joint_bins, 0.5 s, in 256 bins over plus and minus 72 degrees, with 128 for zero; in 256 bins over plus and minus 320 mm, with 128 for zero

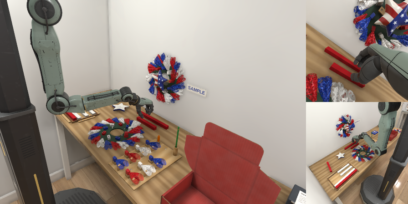R joints 24 -7 104 21 -50 -27, 560 -130 885, 25 -1 -97, 97 -7 25, 34, tips 19 30 149, 31 83 150, 9 83 150, -14 48 80. Torso joints 764. Camera -251 -872 1479, 70 59 -41, 66 -75 6

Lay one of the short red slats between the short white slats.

129 129 126 129 129 126 76 128 128 128 128 128 128 128 128 128 128 128 128 128
